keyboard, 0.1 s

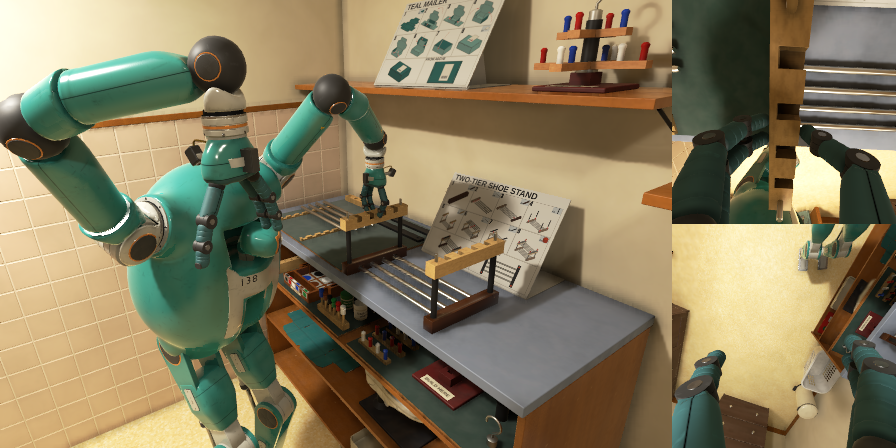R -150 233 571, 0 100 0, 49 0 87, 126, tips 0 -75 146, 12 74 147, -12 74 147. L 107 455 1296, 0 100 2, 53 2 -85, 32, tips 0 26 145, 12 -24 147, -12 -24 146. Base. Camera 1485, -1 36 93, 100 4 0

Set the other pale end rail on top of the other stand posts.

L> z6 thumb 0 1 0
